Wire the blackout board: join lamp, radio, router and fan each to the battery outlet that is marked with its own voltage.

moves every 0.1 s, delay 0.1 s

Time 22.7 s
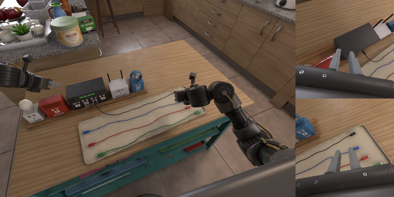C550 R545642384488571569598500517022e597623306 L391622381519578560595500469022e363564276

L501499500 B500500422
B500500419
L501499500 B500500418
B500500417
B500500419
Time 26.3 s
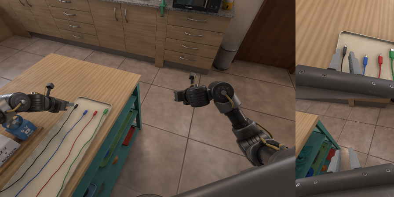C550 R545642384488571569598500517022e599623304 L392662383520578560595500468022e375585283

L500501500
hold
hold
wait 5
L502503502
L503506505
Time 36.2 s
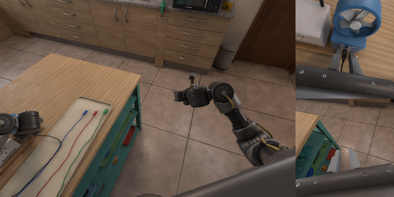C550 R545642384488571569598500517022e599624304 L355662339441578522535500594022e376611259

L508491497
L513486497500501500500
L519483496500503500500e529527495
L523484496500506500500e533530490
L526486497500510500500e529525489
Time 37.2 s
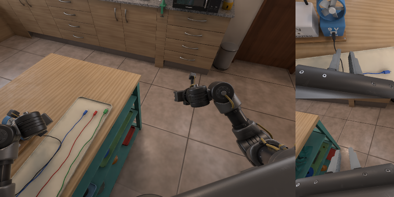C550 R544642384488571569598500517022e599624304 L376650339451578539563500578022e397628253

L525497512500519500500e504503498
L525498514500520500500e501501499
L525499514501520500500e497498502
L524499515501520500500e493495503
L522500516500519500500e488492503
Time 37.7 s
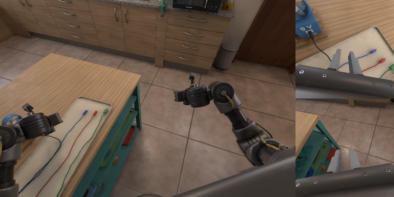C550 R544642384488571569598500518022e599623304 L390649346468578554586500551022e399629253

L522502517500519499500e481487504
R500500500 L522504517500520499500
L521504518500520500500
L519506518500519500500
L518507519500520499500
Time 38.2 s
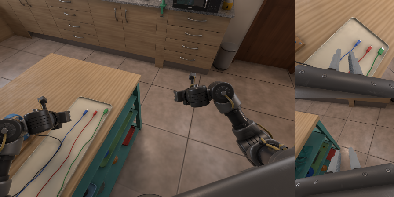C550 R545642384488571569598500517022e599624304 L402651355489578562599501517022e391624256

L517509520500520499500
L514511520501520500500
L511514521501519500500
L507516520500518499500
L503516518500516499500
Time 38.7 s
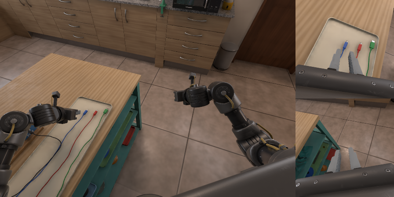C550 R544642384488571569598500517022e599624304 L409657366512578562598500481022e388620262

L500515514500514500500
L499512509500510500500
L498508506500505500500
L499504503500502500500
hold
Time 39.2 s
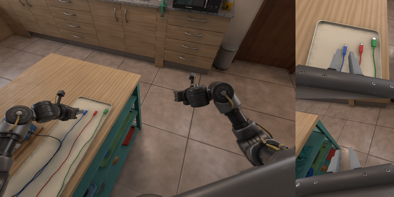C550 R544642384488571569598500517022e599624304 L409663372523578558593500463022e388615269

hold
hold
L501503501e504504500
L502507504e507504502
L505511507
L506514509
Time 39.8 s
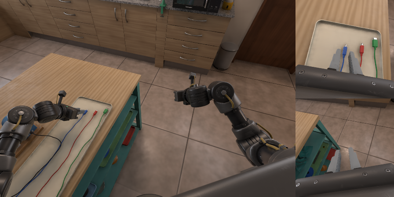C550 R544642384488571569598500517022e599624304 L410665373524578558593500463022e390615270

L505515507501500500500
L503513505
L502510502
L500505501
hold
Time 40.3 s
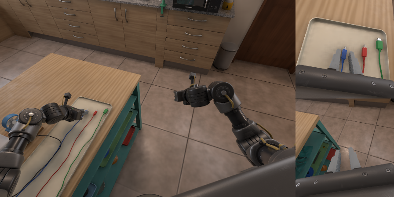C550 R544642384488571569598500517022e599624304 L412672376524577559593500462022e393616273

hold
L500500499500500500478
hold
hold
hold
hold
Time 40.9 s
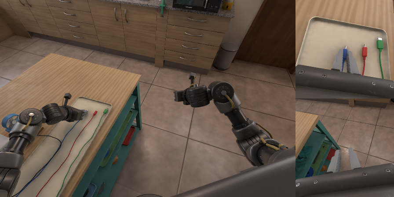C550 R544642384488571569598500517022e599624304 L412672376524577559593500462011e393616272

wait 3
L500497500
L499494500
L498489498500498500500
L497484494500495500500
L495481487500491500500
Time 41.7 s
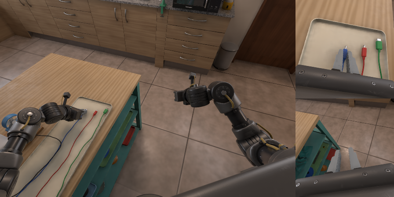C550 R544642384488571569598500517022e599624304 L411670376523577559593500464011e392616272

L491480481500488500500
L487482474500484500500e495513472
L485486470500482500500e497514470
L482490467500481500500e497514468
L481493467500481500500
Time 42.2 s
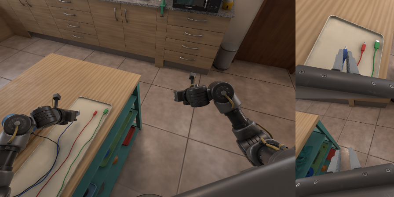C550 R544642384488571569598500517022e599624304 L406660365508577563599500488011e389621259

L481495467499481500500
L480496467499481500500
L479498467500480500500
L478499466500480500500
L478499467500481500500e505509476
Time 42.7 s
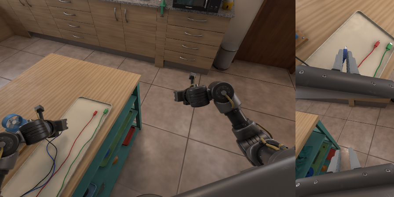C550 R544642384488571569598500517022e599624304 L395657347486577562597500523011e388626244

L478499467500481500500e508509478
L477500469499481500500e507508480
L475501469499480500500e506505480
L475502470499480500500e503504482
L474502470500480501500e500502481
